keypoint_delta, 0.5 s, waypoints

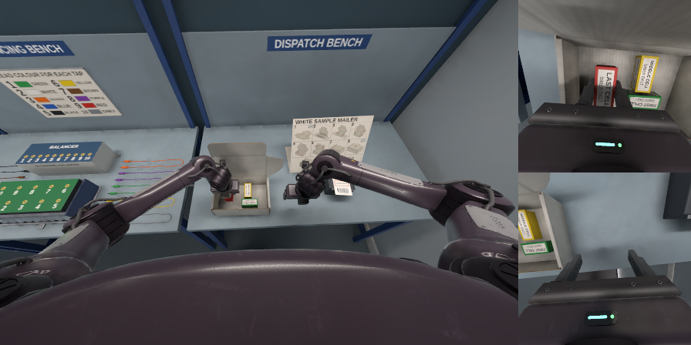R 156 660 291, 0 98 21, 100 0 1, 87. L -138 728 343, -1 98 20, 100 0 2, 34. Base. Camera 791, 0 85 53, 100 0 0

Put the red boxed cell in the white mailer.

R501500501498500497498500499 L500542499513500502487499502 B500500500
